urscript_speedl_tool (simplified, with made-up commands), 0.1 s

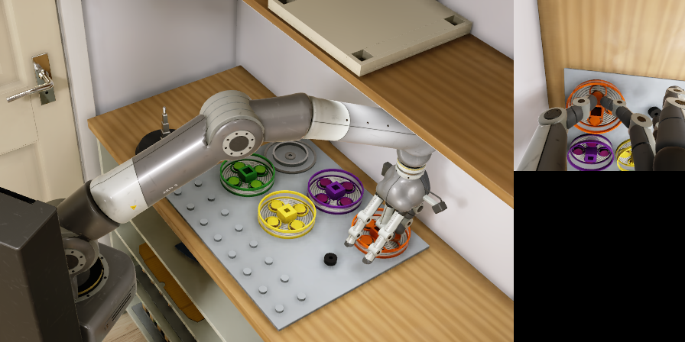R 355 1211 1169, -1 100 0, -79 -1 -62, 5, tips 0 -16 176, 30 115 165, 0 12 178, -30 111 167. Base. Camera 1283, 3 67 74, 100 -4 0

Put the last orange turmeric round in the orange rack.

speedl(in_tool([0.003, -0.004, 0.006, 0.00, 0.00, 0.00]), a=5)
rq_move(255)
set_thumb([0.000, 0.000, 0.000])
set_index([0.000, 0.000, 0.000])
set_middle([0.000, 0.000, 0.000])
set_ring([0.000, 0.000, 0.000])
set_base([0.000, 0.000, 0.00])
